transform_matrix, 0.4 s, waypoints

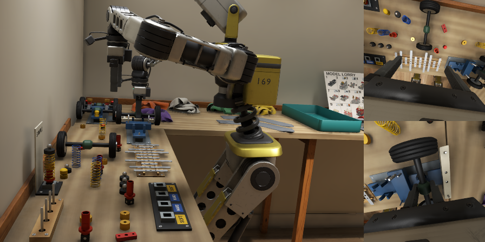R 353 -226 77, 0 0 -100, 9 -100 0, 29. L 411 122 236, 0 0 -100, 0 -100 0, 110. Base. Camera 291 1311 384, -8 -98 -21, -100 6 7
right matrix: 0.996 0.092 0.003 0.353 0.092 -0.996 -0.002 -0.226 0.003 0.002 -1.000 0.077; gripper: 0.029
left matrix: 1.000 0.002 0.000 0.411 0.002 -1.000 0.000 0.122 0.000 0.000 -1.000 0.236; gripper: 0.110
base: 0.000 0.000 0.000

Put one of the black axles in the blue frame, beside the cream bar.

right matrix: 0.996 0.092 0.003 0.353 0.092 -0.996 -0.002 -0.224 0.003 0.002 -1.000 0.055; gripper: 0.000
left matrix: 1.000 0.002 0.000 0.411 0.002 -1.000 0.000 0.122 0.000 0.000 -1.000 0.235
